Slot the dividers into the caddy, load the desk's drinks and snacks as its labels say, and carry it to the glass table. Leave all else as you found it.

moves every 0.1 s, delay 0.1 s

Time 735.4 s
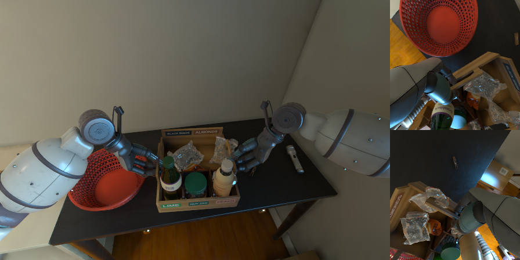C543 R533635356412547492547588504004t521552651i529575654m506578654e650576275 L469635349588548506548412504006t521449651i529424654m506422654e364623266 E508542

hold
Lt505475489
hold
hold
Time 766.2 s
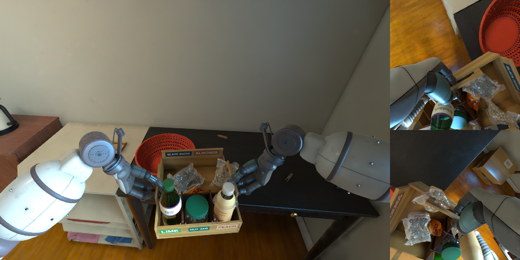C537 R533637355412547492547588505003t521553651i529575654m506578654e649579274 L469637348588548506547412504005t521451652i529426653m505424653e364625264 E508536

B496500503
B496500503
B497500503
B497500502
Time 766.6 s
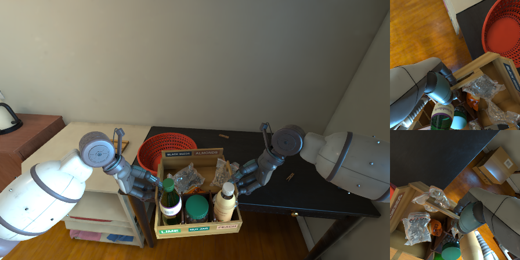C537 R533637355412547492547588505004t521553651i529575654m506578654e650579274 L469637348588548506547412504005t521451652i529426653m505424653e364626265 E508536

B497500502
B497500502
B498500502
B498500501
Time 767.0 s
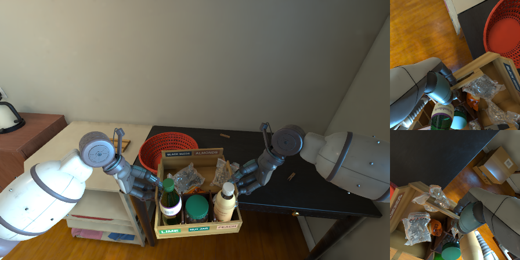C536 R533637355412547492547588505004t521553651i529575654m506578654e650579274 L469637348588548506547412504005t521451652i529426653m505424653e364625265 E508536

hold
B499500501
hold
hold
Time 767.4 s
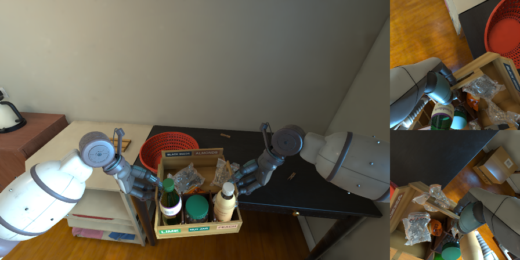C537 R533637355412547492547588505004t521553651i529575654m506578654e650579274 L469637348588548506548412504005t521451652i529426653m505424653e364625265 E508536

B498500501
B497500502
B497500502
Rt505525489
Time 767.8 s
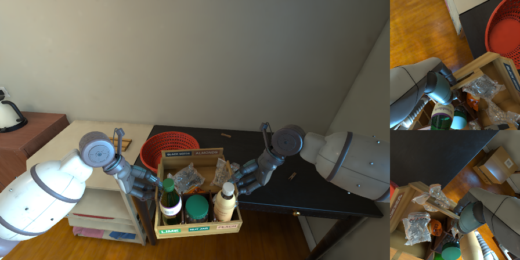C537 R533637355412547492547588505004t521553651i529575654m506578654e650579274 L469637348588548506547412504005t521451652i529426653m505424653e364625265 E508536

hold
B499500500
hold
B498500501
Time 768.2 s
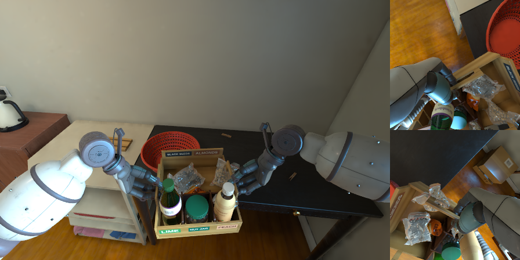C537 R533637355412547492547588505004t520552651i529575654m506578654e650579274 L469637348588548506548412504005t521451652i529426653m505424653e364625265 E508536

B498500502
B498500502
B498500502
B497500502
